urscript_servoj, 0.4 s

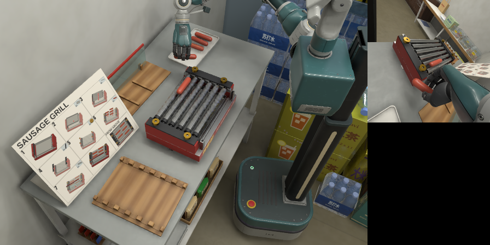R joints 107 56 -115 85 -43 72 96, 523 -223 146, 1 -1 -100, -17 99 -1, 17, tips 16 32 124, 21 63 125, 4 63 124, -13 61 122, -28 61 110. Torso joints 623. Base. Camera 382 955 1196, 8 -61 -79, -99 -13 1
servoj([1.8702, 0.9812, -2.0137, 1.4816, -0.7492, 1.2581, 1.6837])
rq_move(210)
set_thumb([0.016, 0.032, 0.124])
set_index([0.021, 0.063, 0.125])
set_middle([0.004, 0.063, 0.124])
set_ring([-0.013, 0.061, 0.122])
set_little([-0.028, 0.061, 0.110])
set_torso([0.623])
set_base([0.000, 0.000, 0.0000])

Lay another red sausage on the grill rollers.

servoj([1.8500, 0.6916, -1.9489, 1.4073, -0.6786, 1.3935, 1.5399])
rq_move(249)
set_thumb([0.015, 0.043, 0.121])
set_index([0.021, 0.057, 0.123])
set_middle([0.004, 0.062, 0.124])
set_ring([-0.012, 0.058, 0.121])
set_base([0.000, 0.000, -0.0001])
